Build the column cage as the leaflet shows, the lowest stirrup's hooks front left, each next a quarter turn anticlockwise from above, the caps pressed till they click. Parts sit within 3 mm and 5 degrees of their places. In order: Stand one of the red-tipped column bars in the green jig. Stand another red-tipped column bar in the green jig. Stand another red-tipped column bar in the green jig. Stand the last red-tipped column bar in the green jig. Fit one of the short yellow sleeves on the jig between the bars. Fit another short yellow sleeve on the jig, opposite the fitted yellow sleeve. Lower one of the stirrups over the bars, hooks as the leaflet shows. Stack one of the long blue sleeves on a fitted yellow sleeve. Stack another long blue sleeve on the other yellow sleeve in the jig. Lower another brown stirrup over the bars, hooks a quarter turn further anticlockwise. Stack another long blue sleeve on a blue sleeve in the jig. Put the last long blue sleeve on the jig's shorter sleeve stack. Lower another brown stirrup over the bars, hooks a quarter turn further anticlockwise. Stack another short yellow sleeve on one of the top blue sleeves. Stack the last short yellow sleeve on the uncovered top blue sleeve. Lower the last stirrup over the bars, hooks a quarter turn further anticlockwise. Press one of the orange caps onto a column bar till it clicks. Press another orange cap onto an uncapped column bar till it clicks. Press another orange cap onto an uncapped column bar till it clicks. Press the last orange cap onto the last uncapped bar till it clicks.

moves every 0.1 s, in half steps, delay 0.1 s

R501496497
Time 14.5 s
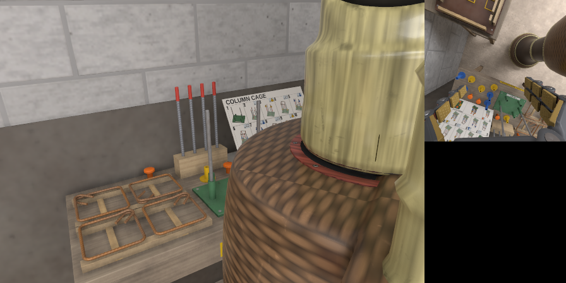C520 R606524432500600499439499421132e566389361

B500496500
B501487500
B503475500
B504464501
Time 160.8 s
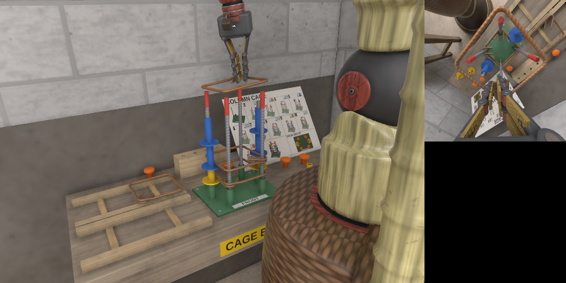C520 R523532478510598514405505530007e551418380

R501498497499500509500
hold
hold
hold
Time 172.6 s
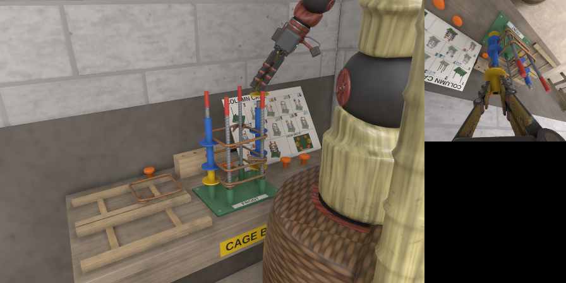C520 R537539477447582522461500408019e565423376

R499520496499500503500
R499524496
R499520498
R501522497
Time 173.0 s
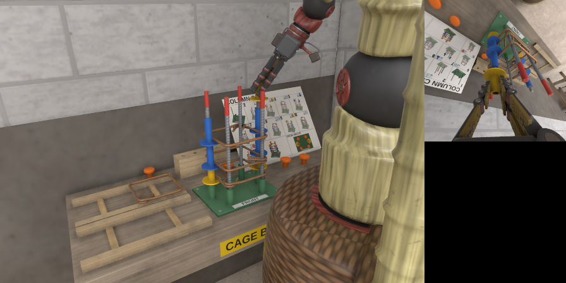C520 R537543477446582521462499408019e565424378

R500524496
R500522496
R501520497
hold
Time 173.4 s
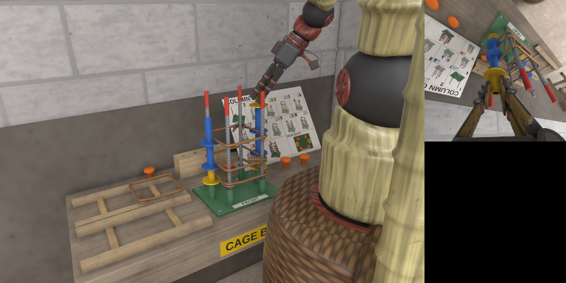C520 R537548477446582521461499408019e565426381

R501502497
hold
hold
R500498496500500500518
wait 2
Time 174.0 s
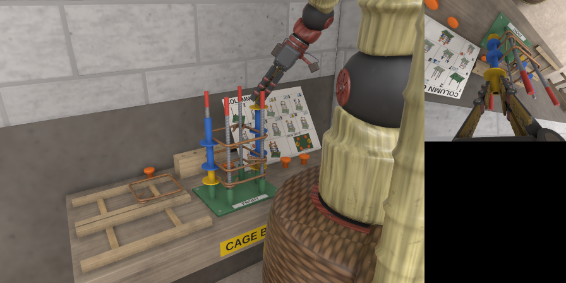C520 R537549477446582522461499408019e565426382

hold
hold
hold
hold
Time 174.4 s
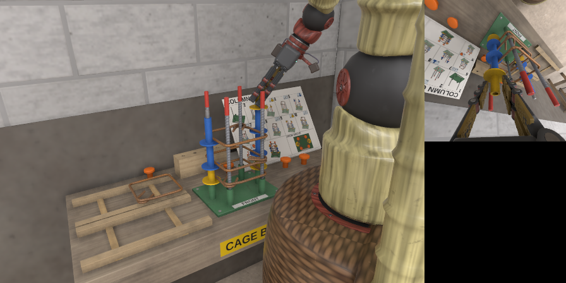C520 R537549477446582521461499408038e565426382

hold
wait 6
R527478485
R559460475
R593450468
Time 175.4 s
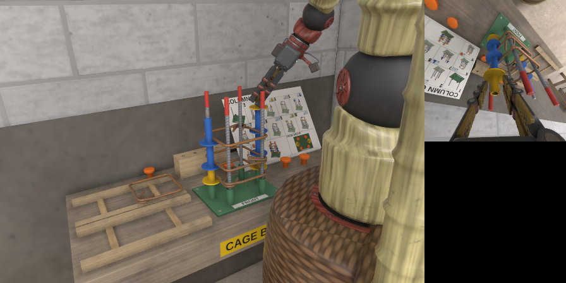C520 R537549477446582521462499408038e566426381

R610460468
R620494483
R621532502
R612568519
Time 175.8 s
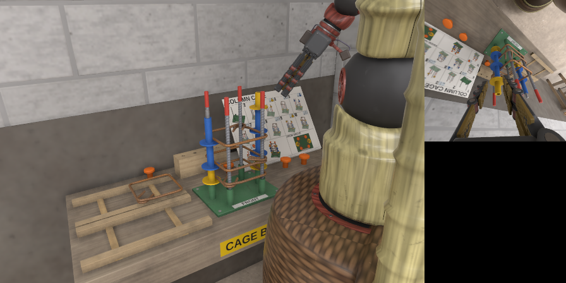C520 R559541471446581522461500408038e570424376

R603584528
R596592531
R595590530
R593590530e570558576
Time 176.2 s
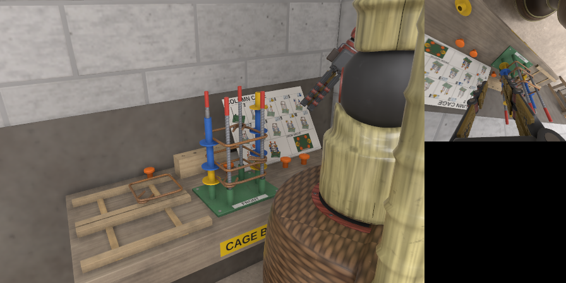C520 R580557477445581521462498408038e582432391

R593592530e571566573
R591596531503502497500e572570569
R588600528
R581602526
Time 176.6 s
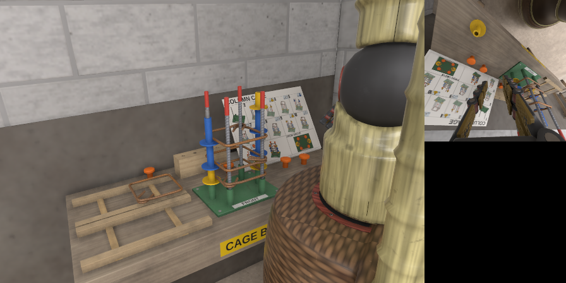C520 R598575483445581521462499408038e596445406

R571604524
R553600516501502497500
R536588510
R517568504
